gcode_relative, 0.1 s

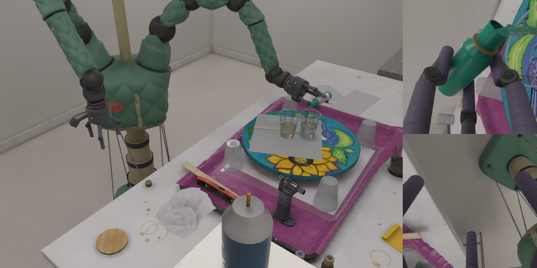R 471 -49 1017, 0 1 -100, -46 -89 -1, 100. L 395 794 1081, 79 60 -14, 38 -65 -66, 43. Camera 1641 244 1804, -83 5 -56, 8 100 -3

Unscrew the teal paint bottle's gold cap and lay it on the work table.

T1 G91 G1 X-7.3 Y-11.3 Z6.2 A0.2 B-0.4 C-2.9 S100.2
T2 G91 G1 X0.0 Y0.0 Z-2.0 A-3.6 B-2.0 C0.1 S37.6
